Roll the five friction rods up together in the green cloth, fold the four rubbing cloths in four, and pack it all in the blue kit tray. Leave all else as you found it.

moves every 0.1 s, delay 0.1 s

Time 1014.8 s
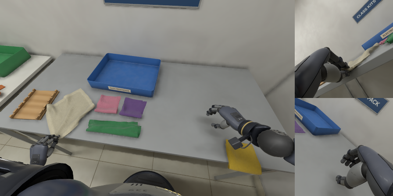C552 R575624314484594531480466592035t515522625i521572625m504572625r487573622l472575609e640558223 L380658303497553584502585447000t516459625i523446627m504449626r487454621l472451609e368576257 E510552

L503468518492496499500
L505463522491495499500
L505462526491496499500
L505464529493497499500
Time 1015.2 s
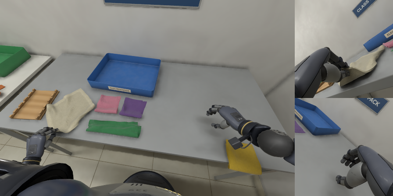C552 R575624314484594531480466592035t515522625i521572625m504572625r487573622l472575609e640558223 L381645310492564577507577437000t516459625i523446627m504449626r487454621l472451609e365556258 E510552

L504467531494498499500
L504470533494498499500
L505472535494498499500
L505473536494498499500
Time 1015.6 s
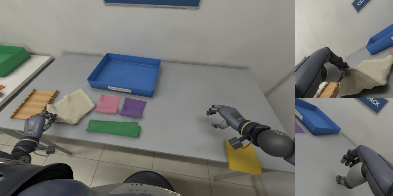C552 R575624314484594531480466592035t515522625i521572625m504572625r487573622l472575609e640558223 L383631324491571570510570430000t516459625i523446627m504449626r487454621l472451609e366540257 E510552

L505473536494498499500
L505474536495497499500
L505473536495497499500
L505472536494498500500
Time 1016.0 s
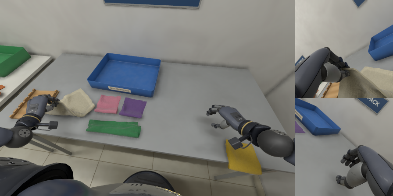C552 R575624314484594531480466592035t515522625i521572625m504572625r487573622l472575609e640558223 L385620340489577563514564424000t516459625i523446627m504449626r487454621l472451609e367533255 E510552

L505470535494498499500
L505469533495498499500
L504467530497500500500
L504466528
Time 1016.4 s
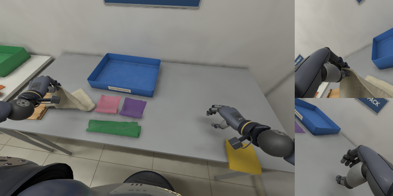C552 R575624314484594531480466592035t515522625i521572625m504572625r487573622l472575609e640558223 L387607355489582556517557420000t516459625i523446627m504449626r487454621l472451609e368530254 E510552

L504465527499501500500
L505465526499501499500
L505464525
L505463525500501500500i497514495
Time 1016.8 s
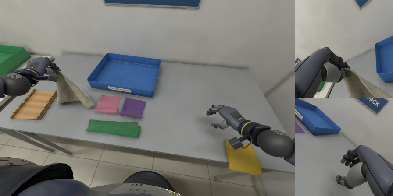C552 R575624314484594531480466592035t515522625i521572625m504572625r487573622l472575609e640558223 L389592366490583555516556418000t516459625i523446627m504449626r487454621l472451609e369526256 E510552

L505463524499501500500e510479512
L505463523499501500500e514472514
L506462523499502500500e518469515
L507461524e522466516
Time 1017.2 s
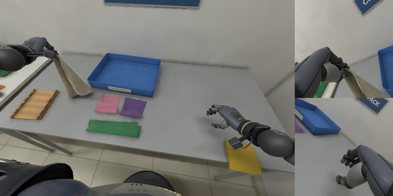C552 R575624314484594531480466592035t515522625i521572625m504572625r487573622l472575609e640558223 L391576377491584553514554417000t516460625i523447626m504449626r487454621l472451609e375515262 E510552

L508462523500501499500e526465516
L510463522499503499500e528467515
L517467519500507500500e523475511
L522472514501509500500
